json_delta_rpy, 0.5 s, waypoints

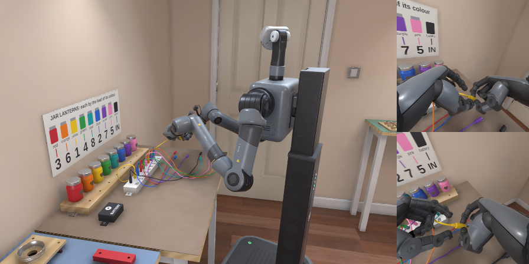R 495 90 108, 4 70 -71, 91 -32 -27, 0, tips 16 35 107, 25 56 109, 6 45 64, -14 42 56. L 495 125 142, 7 -71 -70, -100 -2 -8, 9, tips 24 -26 124, 25 -67 125, 6 -35 75, -12 -33 68. Base. Camera -282 1255 617, 48 -82 -31, -86 -50 1

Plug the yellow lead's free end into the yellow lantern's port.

{"right": {"position": {"x": 0.2, "y": -0.1, "z": -0.1}, "thumb": {"thumb_x": 2.0, "thumb_y": 7.4, "thumb_z": -3.1}, "index": {"index_x": -1.0, "index_y": -7.0, "index_z": -4.0}, "middle": {"middle_x": 0.0, "middle_y": 0.1, "middle_z": 0.0}, "ring": {"ring_x": 0.2, "ring_y": -0.3, "ring_z": 0.6}}, "left": {"position": {"x": -3.7, "y": -9.9, "z": -8.5}, "rotation": {"roll": -2.5, "pitch": -1.4, "yaw": 1.2}, "thumb": {"thumb_x": -0.1, "thumb_y": -0.1, "thumb_z": 0.0}, "index": {"index_x": -0.1, "index_y": 0.5, "index_z": 0.0}, "middle": {"middle_x": 0.0, "middle_y": 0.0, "middle_z": -0.2}, "ring": {"ring_x": -0.3, "ring_y": 0.0, "ring_z": 0.1}}, "base": {"forward": 0.1, "left": 0.0, "turn_left": 0.0}}
